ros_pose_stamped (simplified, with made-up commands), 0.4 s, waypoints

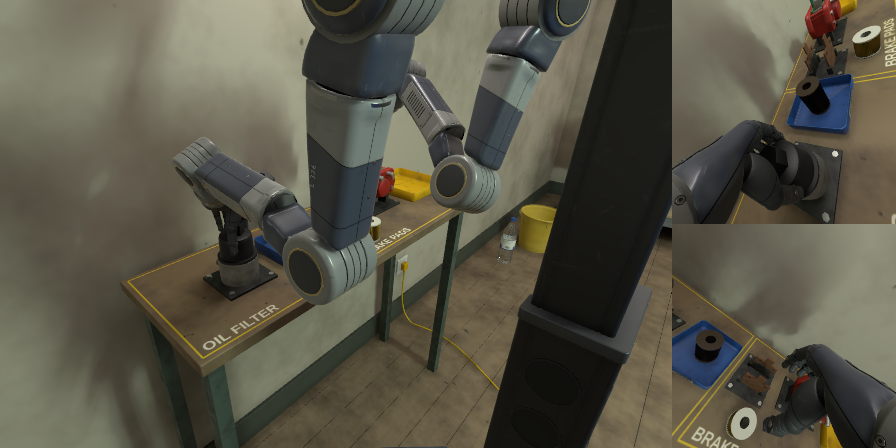R 450 -202 219, 0 0 -100, 100 2 0, 77, tips 15 1 125, 21 93 126, 4 93 126, -13 92 122, -28 94 108. L 496 135 100, 1 1 -100, -71 71 0, 63, tips 17 -9 125, 22 -86 125, 4 -87 125, -12 -81 122, -28 -82 109. Base. Camera -157 505 496, 62 -65 -44, -72 -69 0
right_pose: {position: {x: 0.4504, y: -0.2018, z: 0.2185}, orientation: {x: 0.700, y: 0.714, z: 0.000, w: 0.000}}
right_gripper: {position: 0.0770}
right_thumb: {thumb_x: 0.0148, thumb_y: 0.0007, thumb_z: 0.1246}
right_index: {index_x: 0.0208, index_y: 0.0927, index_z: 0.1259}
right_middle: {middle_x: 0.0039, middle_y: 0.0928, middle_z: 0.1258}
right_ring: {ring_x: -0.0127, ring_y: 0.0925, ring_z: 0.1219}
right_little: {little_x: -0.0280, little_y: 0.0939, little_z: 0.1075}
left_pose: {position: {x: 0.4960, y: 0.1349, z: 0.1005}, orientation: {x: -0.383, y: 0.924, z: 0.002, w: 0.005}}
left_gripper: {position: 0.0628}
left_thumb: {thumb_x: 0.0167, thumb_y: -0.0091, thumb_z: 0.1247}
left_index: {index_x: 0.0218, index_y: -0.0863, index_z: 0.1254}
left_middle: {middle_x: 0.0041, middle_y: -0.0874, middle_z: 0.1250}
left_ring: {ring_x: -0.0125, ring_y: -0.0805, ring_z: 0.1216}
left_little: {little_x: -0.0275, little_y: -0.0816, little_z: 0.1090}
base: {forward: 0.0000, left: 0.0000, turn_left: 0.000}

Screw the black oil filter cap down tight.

right_pose: {position: {x: 0.4504, y: -0.2016, z: 0.2185}, orientation: {x: 0.700, y: 0.714, z: 0.000, w: 0.000}}
right_gripper: {position: 0.0771}
right_thumb: {thumb_x: 0.0152, thumb_y: 0.0002, thumb_z: 0.1246}
right_index: {index_x: 0.0209, index_y: 0.0929, index_z: 0.1259}
right_middle: {middle_x: 0.0039, middle_y: 0.0930, middle_z: 0.1258}
right_ring: {ring_x: -0.0126, ring_y: 0.0922, ring_z: 0.1218}
right_little: {little_x: -0.0279, little_y: 0.0939, little_z: 0.1076}
left_pose: {position: {x: 0.4967, y: 0.1378, z: 0.0999}, orientation: {x: -0.165, y: 0.986, z: 0.001, w: 0.000}}
left_gripper: {position: 0.0482}
left_thumb: {thumb_x: 0.0165, thumb_y: -0.0613, thumb_z: 0.1077}
left_index: {index_x: 0.0199, index_y: -0.0536, index_z: 0.1194}
left_middle: {middle_x: 0.0047, middle_y: -0.0687, middle_z: 0.1218}
left_ring: {ring_x: -0.0119, ring_y: -0.0734, ring_z: 0.1206}
base: {forward: 0.0001, left: 0.0000, turn_left: 0.000}
